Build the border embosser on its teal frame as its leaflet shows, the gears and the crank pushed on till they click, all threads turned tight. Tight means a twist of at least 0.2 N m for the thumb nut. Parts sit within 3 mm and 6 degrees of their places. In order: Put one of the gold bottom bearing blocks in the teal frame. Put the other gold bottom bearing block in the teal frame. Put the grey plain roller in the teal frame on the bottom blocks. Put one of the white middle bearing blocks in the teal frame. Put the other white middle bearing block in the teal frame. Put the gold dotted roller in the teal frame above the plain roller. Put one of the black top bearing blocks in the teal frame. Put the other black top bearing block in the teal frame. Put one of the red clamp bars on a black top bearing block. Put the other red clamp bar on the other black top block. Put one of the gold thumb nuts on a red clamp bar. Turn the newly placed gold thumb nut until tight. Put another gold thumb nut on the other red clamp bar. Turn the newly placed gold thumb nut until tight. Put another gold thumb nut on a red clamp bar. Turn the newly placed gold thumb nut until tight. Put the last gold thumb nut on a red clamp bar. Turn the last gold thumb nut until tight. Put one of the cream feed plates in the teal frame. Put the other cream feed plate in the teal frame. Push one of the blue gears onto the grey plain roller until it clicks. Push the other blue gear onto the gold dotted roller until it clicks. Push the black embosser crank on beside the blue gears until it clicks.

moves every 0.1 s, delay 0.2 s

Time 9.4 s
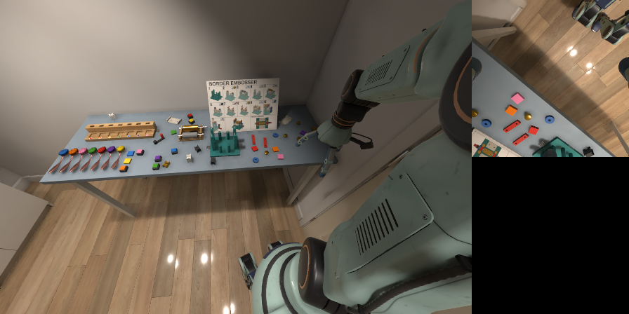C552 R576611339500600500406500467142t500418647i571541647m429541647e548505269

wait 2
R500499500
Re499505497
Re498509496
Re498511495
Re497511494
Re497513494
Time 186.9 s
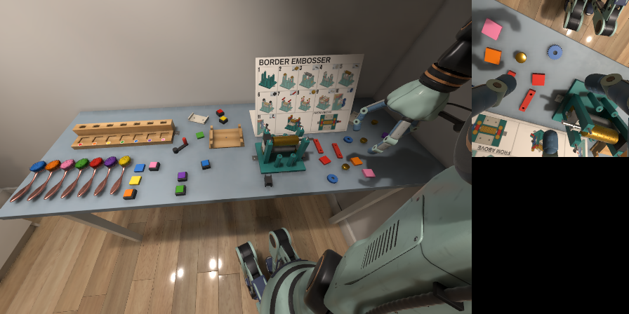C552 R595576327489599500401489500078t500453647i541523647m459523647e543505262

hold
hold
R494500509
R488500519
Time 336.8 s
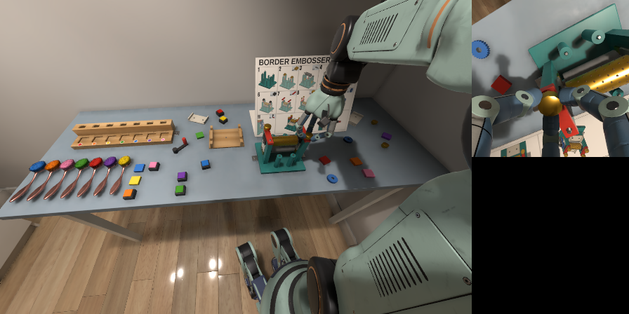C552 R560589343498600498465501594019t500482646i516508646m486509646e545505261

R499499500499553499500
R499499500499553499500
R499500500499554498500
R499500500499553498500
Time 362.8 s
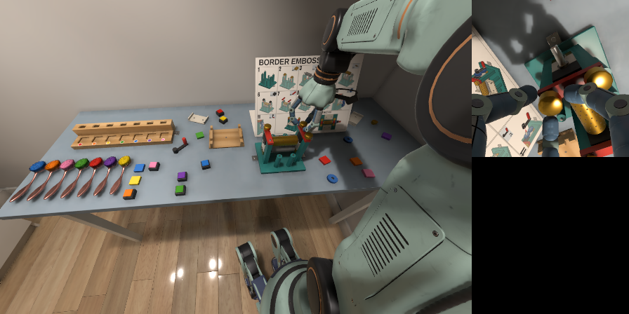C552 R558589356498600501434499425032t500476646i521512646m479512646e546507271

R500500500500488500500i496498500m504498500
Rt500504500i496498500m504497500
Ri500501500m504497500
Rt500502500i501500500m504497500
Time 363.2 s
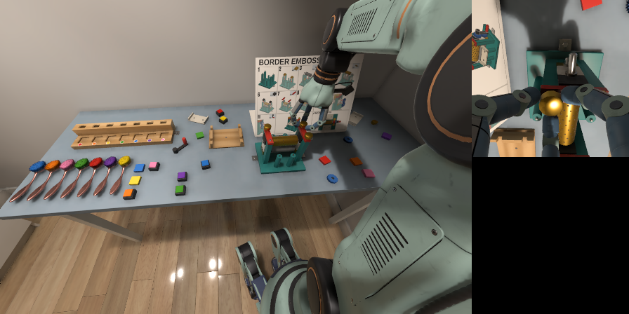C552 R558589356498600501460500408024t500480646i518510647m483510646e547507271

Rt500499500m502499500
Rt500504498i492495497m505497497
Rt500508497i488493495m509495495
Rt500509497
R500500500500504500500t500509496i488493494m510494494
R500500500500525500500m511494494
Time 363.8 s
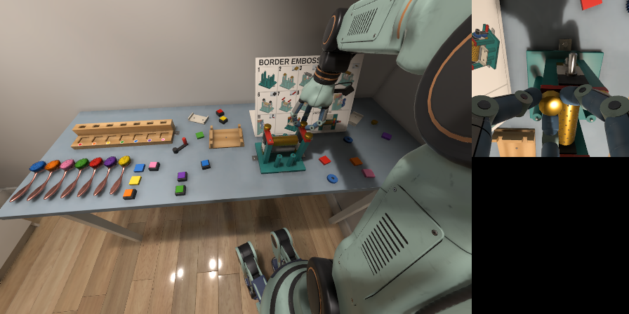C552 R558589356498600501459500409020t500482646i517510646m486508646e547507271

R500500500499547500500t500509496m511493494
R500500500499557500500t500510496i487492494
R500500500499559501500t500511495i485492493m513492493
R500500499499560501500t500512494i484491491m515491491
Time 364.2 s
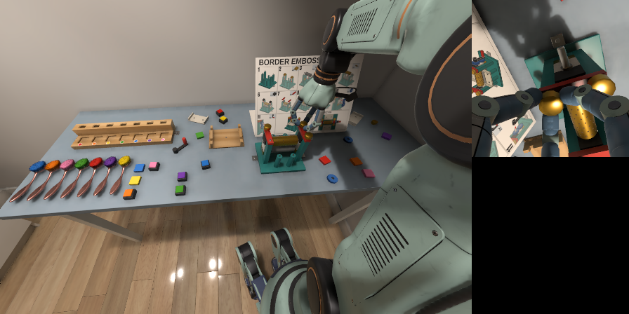C552 R558589356498600501416499445020t500482646i517509646m486508646e546507271

R500500500499560501500t500513494
R499500500499560500500
R499499499499560500500i485491492
R499499499499560501500
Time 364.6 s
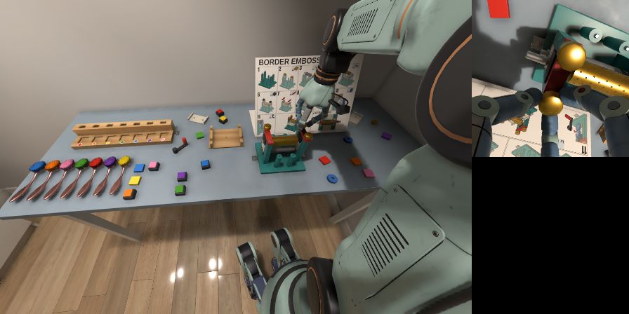C552 R559589356499600501409498542019t500482646i516509646m486507646e546507271

R499500500499559501500
R498500500499559501500
R498499500499559501500
R498499500500560501500
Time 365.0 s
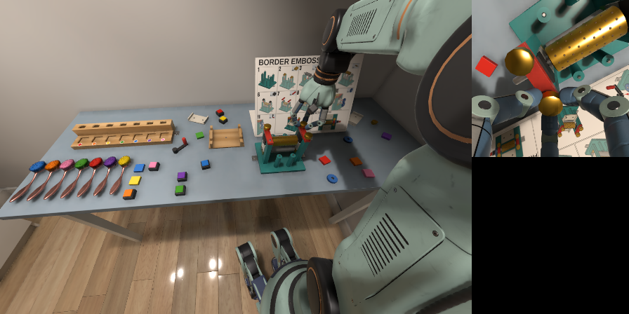C552 R559589356499600501464499593019t500482646i516509646m486507646e546507271

R498500500500560501500
R497500500499560501500
R498499501499559501500
R498499501500558501500i486489492
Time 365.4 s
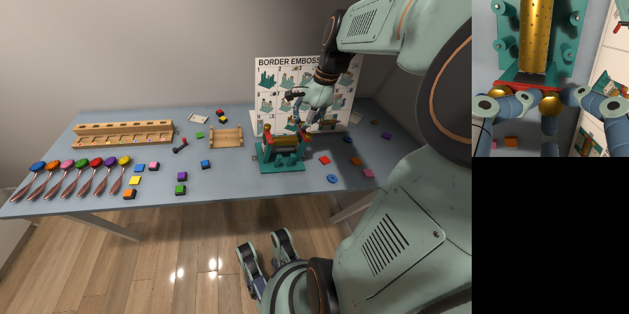C552 R559589356499600501552500586019t500482646i516510646m485507646e546507271

R498500501500560500500
R498500502499559501500
R498499502499559501500
R499499502500559500500
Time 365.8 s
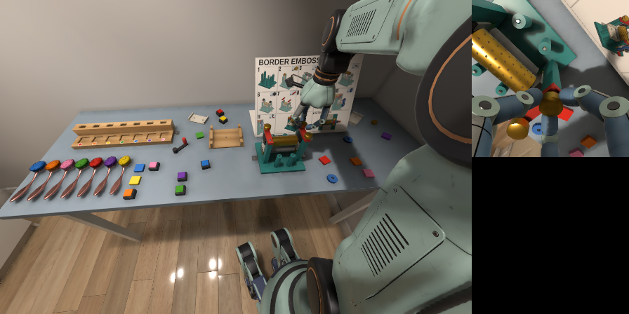C552 R559589356499600500599501514019t500483646i516510646m485508646e546507271

R499500502500559500500
R499500502500559501500
R499499502499559501500
R500499502499560500500
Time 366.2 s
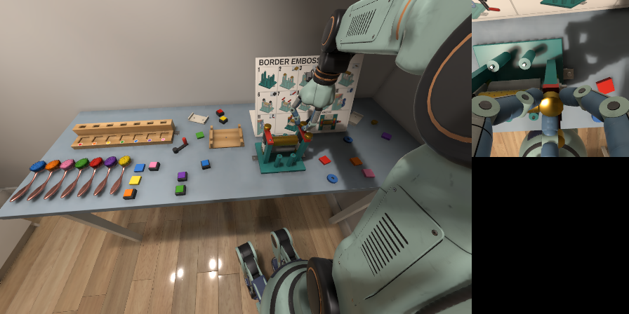C552 R558589356498600500565502424019t500483646i516510646m486508646e546507271

R500500501500555500500
R500500501500534500500
R500499501500513500500
hold
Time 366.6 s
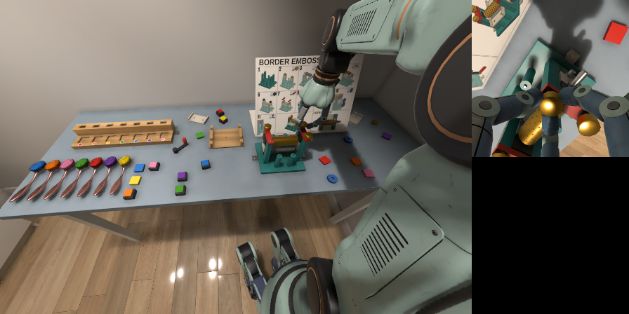C552 R558589356498600500509501400019t500483646i517509646m486508646e547507271

hold
Rt500509496i489491494m511493494
Rt500503499i496497498m504497498
Rt500499500i501501500m499501500
R500500501t500497500i503501500m497502500
Rt500495500i504502500m496502500
hold
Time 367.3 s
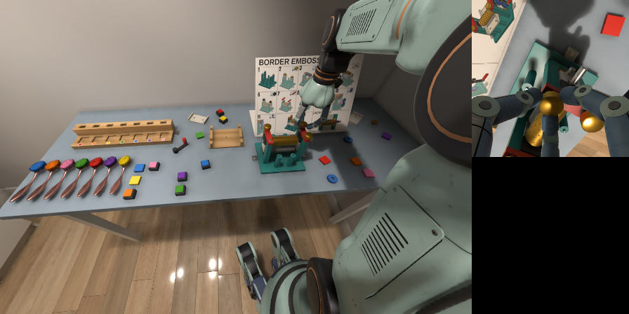C552 R558589356498600501507501400023t500481646i518511647m484510646e547507271

Rm497502500
hold
R500500500500496500500t500499500m498501500
R500500500500475500500
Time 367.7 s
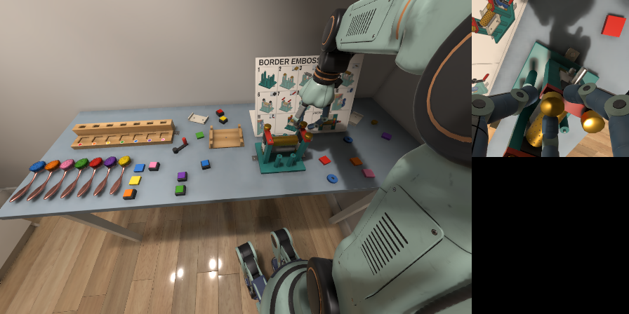C552 R558589356498600501507501400031t500477646i521512647m481511646e547507271

R500500500501453500500t500499500
R500500500501443500500
R500500499501441500500
R500500500501440499500
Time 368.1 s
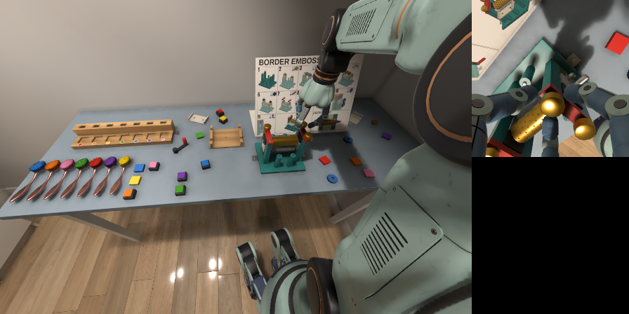C552 R558589356498600501551502414032t500476646i521512647m479512646e547507271

R500500500501441499500
R500500500501440500500
R500500500501440500500
R500500500501442499500
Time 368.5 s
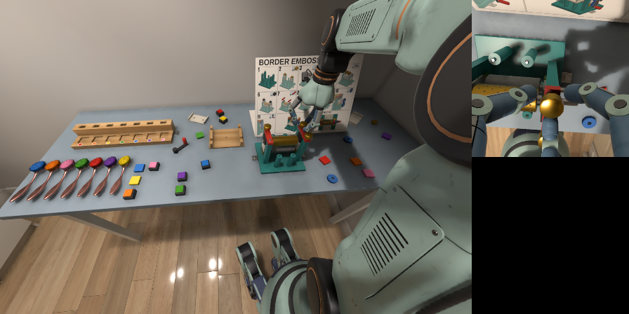C552 R558589356499600501599501487032t500476646i521512647m479512646e547507271

R500500500501441499500
R500500500500441500500
R500500500500440500500
R500500500501441500500
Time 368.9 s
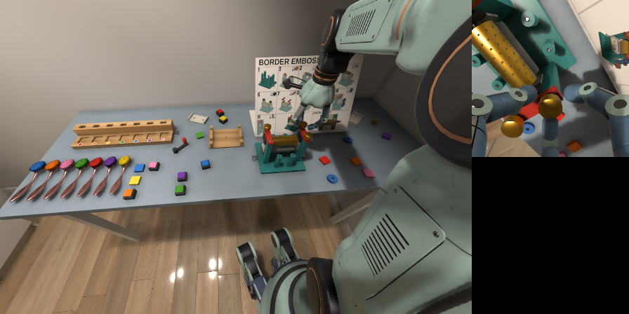C552 R558589356499600501573500569032t500476646i521512647m479512646e547507271

R500500500501441500500
R500500500501442499500
R500500500501441499500
R500500500501441500500
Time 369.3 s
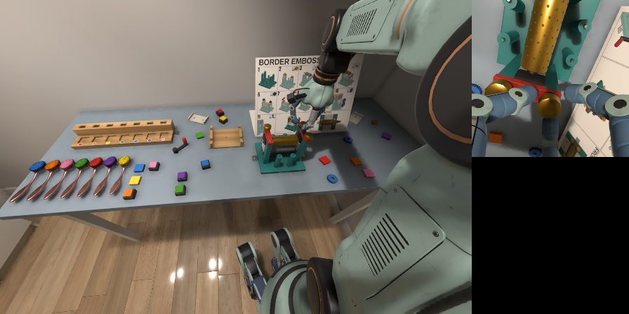C552 R558589356498600501492499600032t500476646i521512647m479512646e546507271

R500500500501441500500
R500500500501440499500
R500500500501441499500
R500500500501440499500
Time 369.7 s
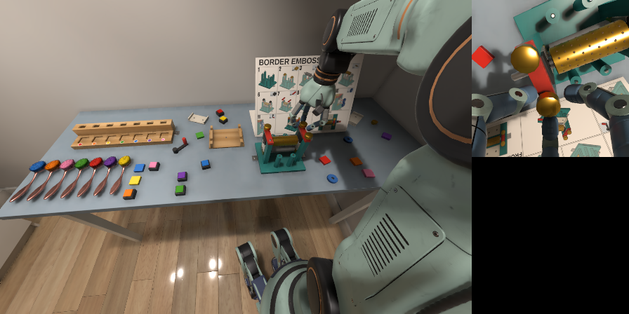C552 R558589356498600501418497557032t500476646i521512647m479512646e546507271

R500500500501440500500
R500500500501442500500
R501500500501440499500
R500500500501440499500
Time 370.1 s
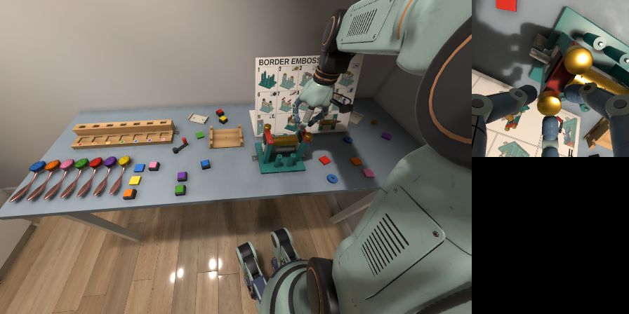C552 R558589356497600501408498462032t500476646i521512647m479512646e547507271

R500500500501445500500t500504500i495497500m504498500
R500500500501466500500
Rt500504500i495497500
R500500500500498500500t500504500m504498500
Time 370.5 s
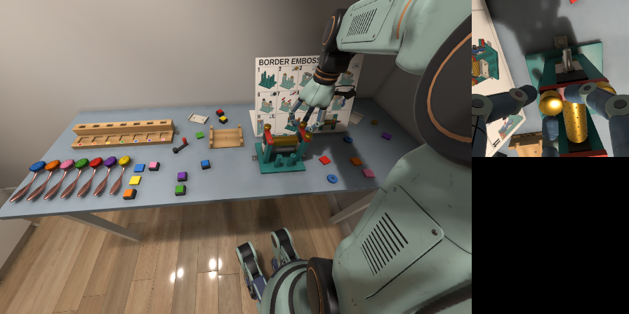C552 R558589356497600501455499411029t500478646i520511647m481511646e547507271

Rt500504500i499500499m504498500
Rt500502500m504498500
Ri497498499m501499500
Rt500505497i490494496m507496496
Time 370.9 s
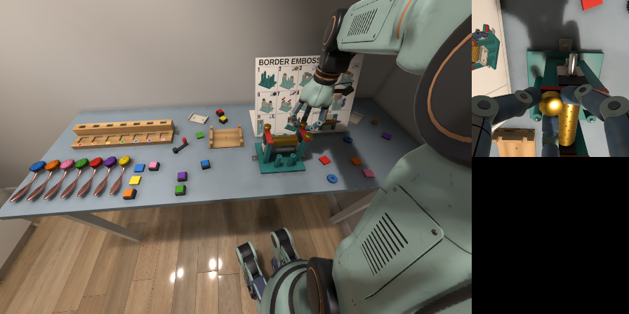C552 R558589356497600501459500409021t500482647i518510647m485509647e547507271

Rt500509495i485491493m511493493
Rt500509496
R500500500500504500500i487492494
R500499500500525500500m510495495
R500499500499547500500
R500500500499557500500t500509496i486492493m511494494
